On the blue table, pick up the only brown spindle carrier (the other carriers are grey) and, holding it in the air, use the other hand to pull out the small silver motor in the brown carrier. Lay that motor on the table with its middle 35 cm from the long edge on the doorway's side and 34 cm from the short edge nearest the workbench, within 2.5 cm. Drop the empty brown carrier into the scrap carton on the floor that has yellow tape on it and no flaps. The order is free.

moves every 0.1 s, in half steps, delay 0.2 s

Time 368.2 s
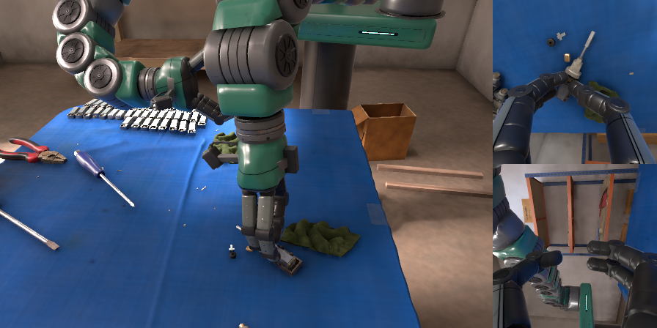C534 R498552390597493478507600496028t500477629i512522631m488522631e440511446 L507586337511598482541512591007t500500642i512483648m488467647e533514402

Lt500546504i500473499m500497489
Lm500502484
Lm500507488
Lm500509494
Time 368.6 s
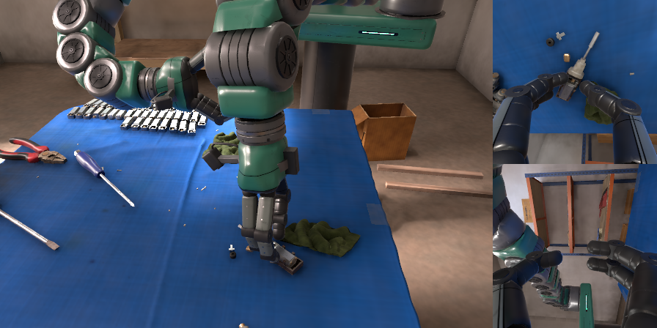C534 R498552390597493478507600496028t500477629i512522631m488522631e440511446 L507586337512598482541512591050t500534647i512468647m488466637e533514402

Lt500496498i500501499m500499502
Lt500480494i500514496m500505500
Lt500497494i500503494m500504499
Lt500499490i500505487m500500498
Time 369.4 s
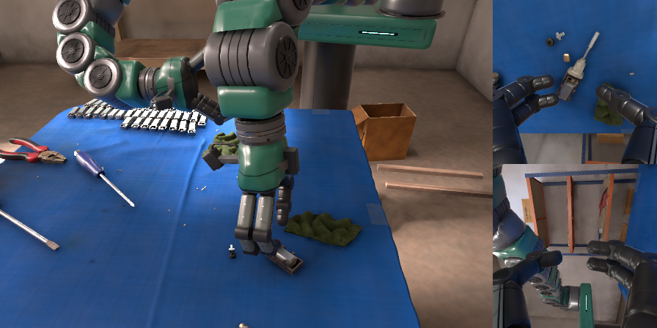C534 R498552390597493478507600496028t500477629i512522631m488522631e440511446 L507586337512598482541512591041t500531632i512470632m488474631e533514402

Lt500499501i500502499m500502499
Lt500493499i500509497m500508497
Lt500497500i500502500m500500499
Lm500498501
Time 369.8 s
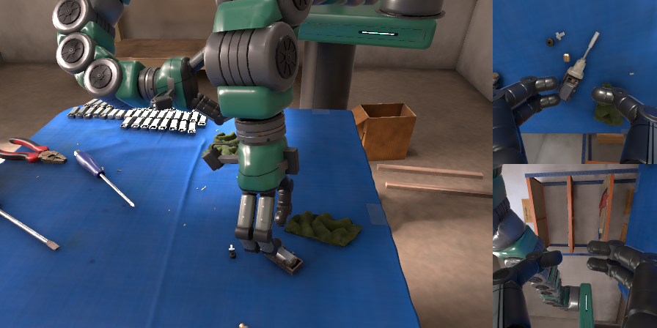C534 R498552390597493478507600496028t500477629i512522631m488522631e440511446 L507586337512598482541512591034t500527630i512475630m488477630e533514402

L500496500e502488499
L500492500m500498501e505480497
L503492498501506502500e507474496
L504496495501510502500
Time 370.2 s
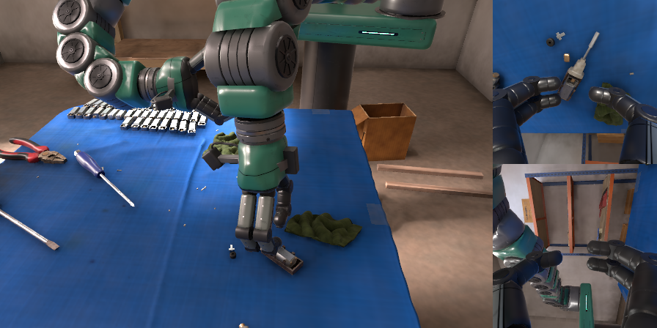C534 R498552390597493478507600496028t500477629i512522631m488522631e440511446 L507586337512598482541512591032t500525630i512476630m488476631e533514402

L503498491502516503500
L503500491503518505500
L507504488503522505500
L505502490503524505500
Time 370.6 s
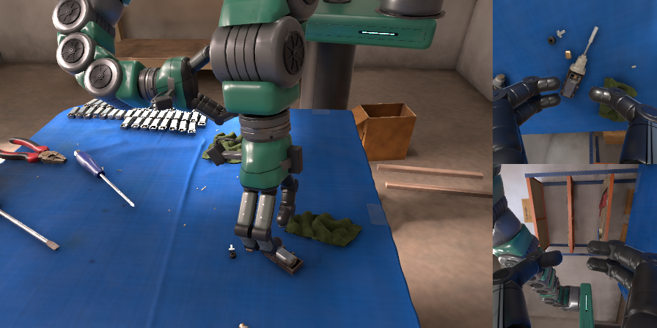C534 R498552390597493478507600496028t500477629i512522631m488522631e440511446 L508585335508598483550511586032t500525630i512476630m488476631e536509400

L507502488503524505500
L506500487503524505500
L506500487502520506500
L503502491500518504500
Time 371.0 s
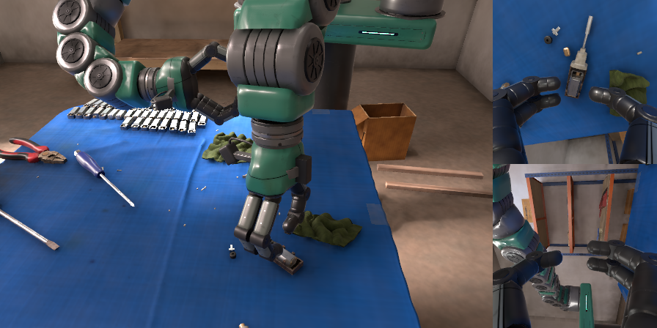C534 R498552390597493478507600496028t500477629i512522631m488522631e440511446 L509585333502599484563511577032t500525630i512476630m488476631e541508397

L504502495502514503500
L502500496501510502500
L502500496501506502500
hold
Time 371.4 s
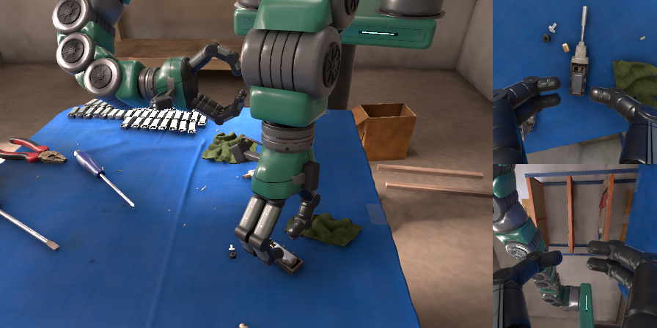C534 R498552390597493478507600496028t500477629i512522631m488522631e440511446 L510585332498599485571512570032t500525630i512476630m488476631e544508396

hold
hold
L501512502
L502524503
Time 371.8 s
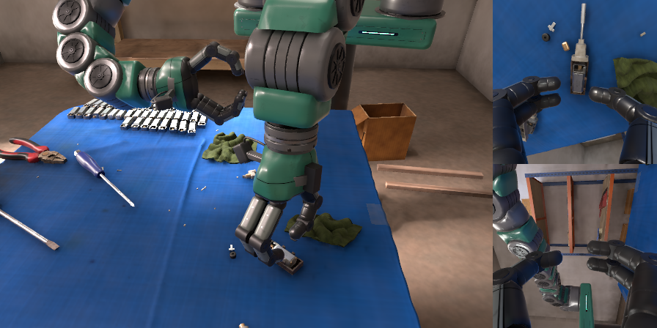C534 R498552390597493478507600496028t500477629i512522631m488522631e440511446 L510585331497599485571512569032t500525630i512476630m488476631e544509395

L502524503
L501516502
L500512500
L500512500
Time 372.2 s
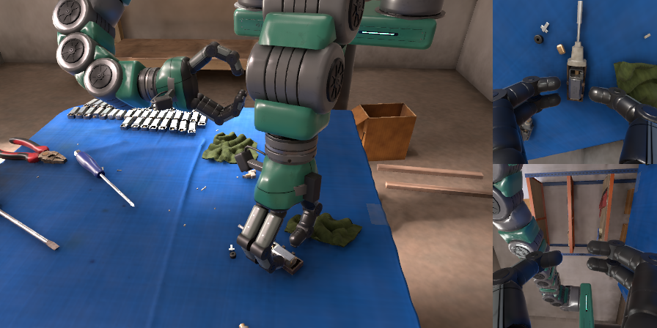C534 R498552390597493478507600496028t500477629i512522631m488522631e440511446 L510590332497599485571512569032t500525630i512476630m488476631e544509395

hold
L500502500
hold
hold
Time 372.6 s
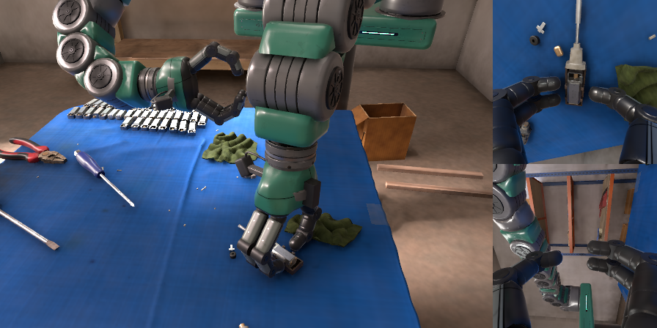C534 R498552390597493478507600496028t500477629i512522631m488522631e440511446 L510591332497599485571512569032t500525630i512476630m488476631e544511395

Lt500494500i500505500m500505500
hold
Li500505500m500505500
Li500505500m500505500
Lt500498500i500505500m500505500
Lt500498500i500505500m500505500
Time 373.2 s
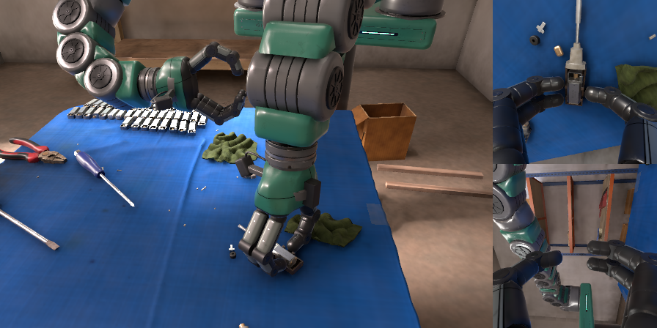C534 R498552390597493478507600496028t500477629i512522631m488522631e440511446 L510591332497599485571512569022t500520630i512481630m488480631e544510395

Lt500502500i500501500m500501500
Lt500499498i500502499m500502499
Lt500495496i500504497m500504497
Lt500493496i500505497m500505497
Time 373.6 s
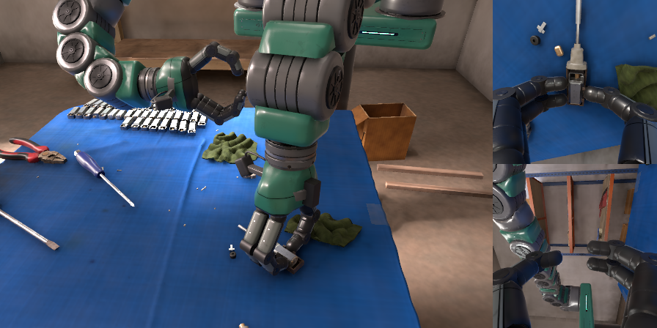C534 R498552390597493478507600496028t500477629i512522631m488522631e440511446 L510591332497599485571512569020t500520630i512483631m488483631e544511395

hold
Lt500492497i500506498m500506498
hold
hold
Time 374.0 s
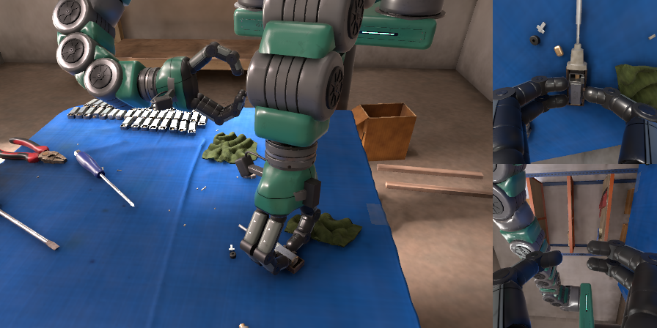C534 R498552390597493478507600496028t500477629i512522631m488522631e440511446 L510591332497599485571512569018t500519629i512484630m488484630e544510395

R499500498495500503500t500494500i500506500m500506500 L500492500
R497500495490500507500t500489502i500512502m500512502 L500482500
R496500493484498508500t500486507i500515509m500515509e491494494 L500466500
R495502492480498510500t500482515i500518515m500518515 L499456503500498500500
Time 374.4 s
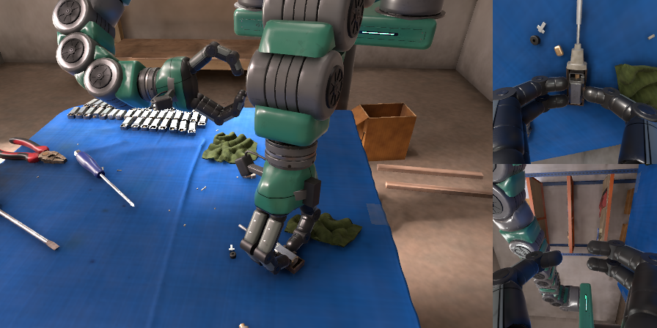C534 R498552390597494478505600493033t500474630i512524631m488524631e440510446 L510590332497599485571512569017t500519630i512485630m488485630e545509395

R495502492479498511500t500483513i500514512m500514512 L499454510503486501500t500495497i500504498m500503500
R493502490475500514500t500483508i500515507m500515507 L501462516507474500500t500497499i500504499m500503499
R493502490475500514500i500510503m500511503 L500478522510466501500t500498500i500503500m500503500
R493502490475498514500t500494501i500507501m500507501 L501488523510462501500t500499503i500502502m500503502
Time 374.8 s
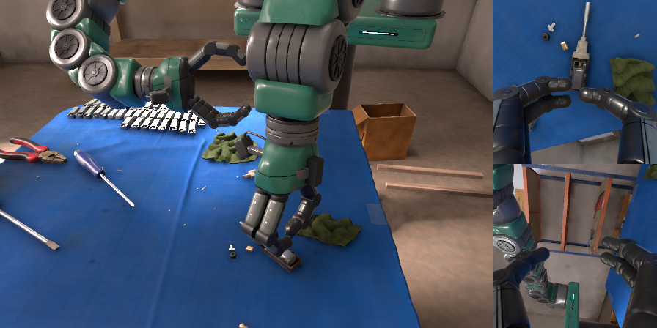C534 R497552388598497480499598481071t500456643i512544644m488544644e439510445 L510583333497599485569512572007t500513626i512489628m488489628e545502396

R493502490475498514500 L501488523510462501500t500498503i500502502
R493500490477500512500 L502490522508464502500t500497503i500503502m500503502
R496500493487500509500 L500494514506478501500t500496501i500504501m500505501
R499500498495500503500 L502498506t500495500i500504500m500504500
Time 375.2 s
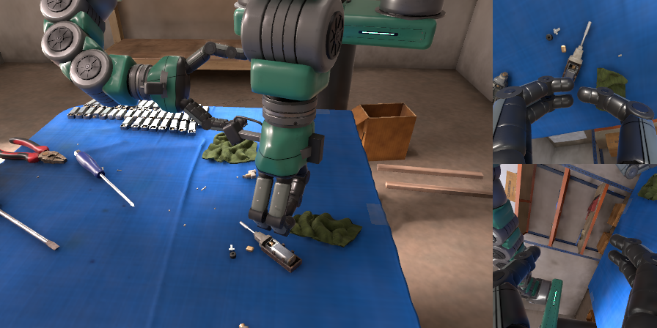C534 R496553386598504481489592462091t500445646i512553647m488554647e440508443 L510579338500600493545507589003t500511629i512491630m488492631e542499397

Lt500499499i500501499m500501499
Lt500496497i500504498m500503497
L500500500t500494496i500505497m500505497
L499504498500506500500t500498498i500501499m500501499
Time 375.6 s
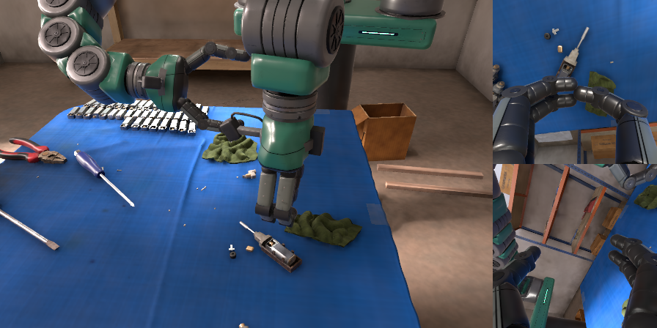C534 R495553385598505481487590458091t500445646i512554647m488554647e440507443 L510578339500600494539506592000t500507630i512495631m488495631e542499397

L497508495498514501500t500510502i500489501m500490501
L496514493498522501500t500518502i500484501m500484501
L493516493498528501500t500518502i500481501m500481501
L492522491497532499500
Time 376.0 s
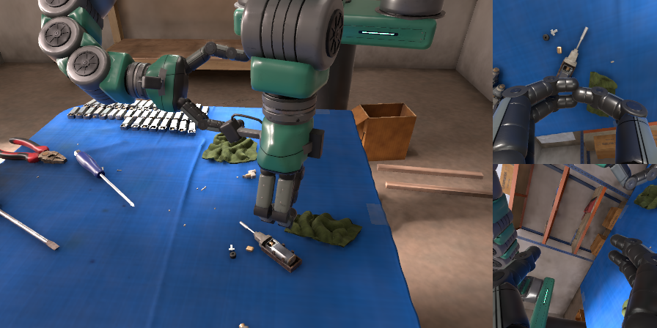C534 R495553385598505481487590458091t500445646i512554647m488554647e440507443 L510579339499600493545506589001t500510629i512492630m488492630e543501397

L489520490496534500500
L493522490498532501500
L495520492498528501500
L495518496498524501500
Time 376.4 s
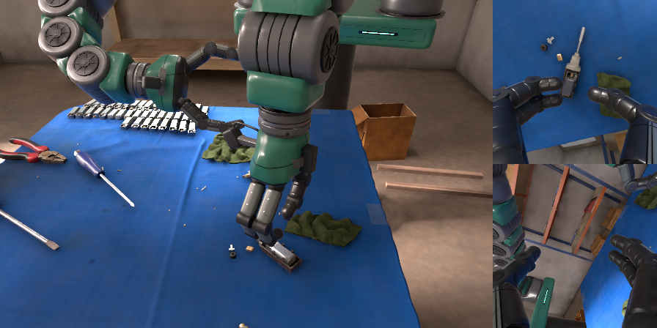C534 R495553385598505481487590458091t500445646i512554647m488554647e440507443 L508583337497600492564508576031t500525630i512476630m488477631e543510396

L497510495498518501500
L498506497498510501500
Lt500500499
hold
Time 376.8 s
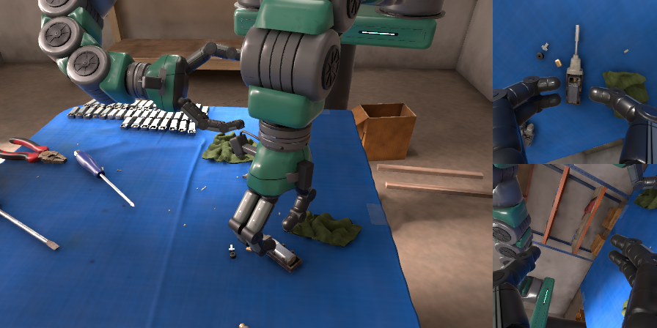C534 R495553385598505481487590458091t500445646i512554647m488554647e440507443 L507586336495600492575509565032t500525630i512476631m488476631e543514396

hold
hold
hold
L501514502e493516504
L501526502e493528504
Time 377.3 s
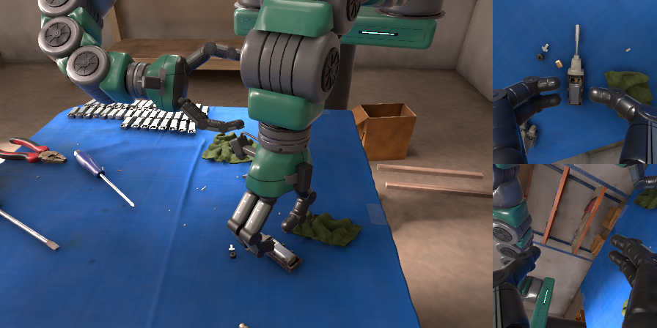C534 R495553385598505481487590458091t500445646i512554647m488554647e440507443 L507586336495600492575509565032t500525629i512476631m488476631e544514395

L500526500e497520502
R500500500 L502516499e500504500
L500512500e498494501
R500500500 L500512500e498492501
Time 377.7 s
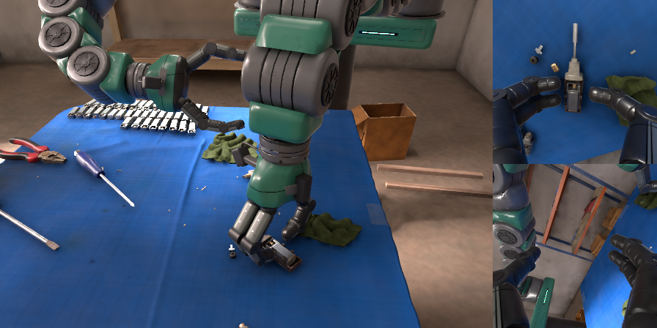C534 R495553385598505481487590458091t500445646i512554647m488554647e440507443 L507591336495600492575509565032t500525629i512476631m488476631e543517396

Le498494501
hold
hold
Lt500500501
